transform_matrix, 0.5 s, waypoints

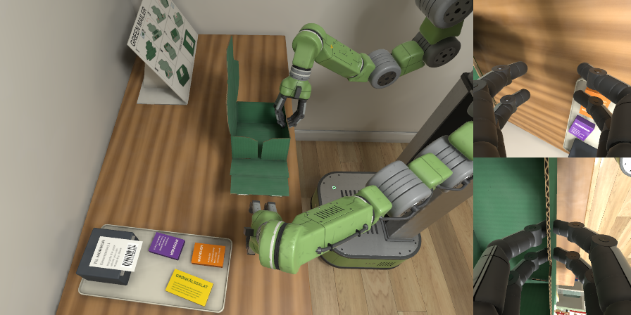R 483 -14 98, 17 40 -90, -99 8 -15, 0, tips 19 -6 146, 18 7 146, -18 6 146, -18 -7 146. L 579 349 130, 11 -48 -87, 8 88 -47, 55, tips 19 35 147, 18 -36 147, -18 -35 147, -18 35 147. Base. Camera 625 634 867, 1 -55 -83, -100 -2 0
right matrix: -0.018 -0.986 0.168 0.483 -0.914 0.084 0.397 -0.014 -0.405 -0.146 -0.902 0.098; gripper: 0.000; thumb: 0.019 -0.006 0.146; index: 0.018 0.007 0.146; middle: -0.018 0.006 0.146; ring: -0.018 -0.007 0.146
left matrix: -0.990 0.082 0.112 0.579 0.019 0.879 -0.477 0.349 -0.137 -0.470 -0.872 0.130; gripper: 0.055; thumb: 0.019 0.035 0.147; index: 0.018 -0.036 0.147; middle: -0.018 -0.035 0.147; ring: -0.018 0.035 0.147
base: 0.000 0.000 0.000

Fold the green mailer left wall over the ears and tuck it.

right matrix: -0.017 -0.985 0.170 0.483 -0.915 0.084 0.395 -0.012 -0.403 -0.148 -0.903 0.096; thumb: 0.018 0.017 0.132; index: 0.018 -0.025 0.125; middle: -0.018 -0.026 0.125; ring: -0.018 0.025 0.125
left matrix: -0.990 0.083 0.110 0.578 0.017 0.868 -0.496 0.313 -0.137 -0.490 -0.861 0.119; gripper: 0.056; thumb: 0.019 0.036 0.147; index: 0.018 -0.035 0.147; ring: -0.018 0.036 0.147
